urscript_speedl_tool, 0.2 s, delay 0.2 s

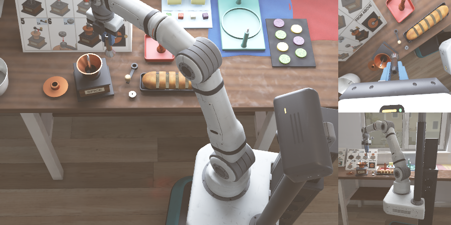R -172 1263 990, 1 100 -1, 85 -1 -52, 18. Base. Camera 1533, 2 87 49, 100 -2 0

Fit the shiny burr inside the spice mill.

speedl(in_tool([-0.051, -0.086, 0.032, 0.00, 0.00, 0.00]), a=5)
rq_move(255)
set_base([0.000, 0.000, 0.00])
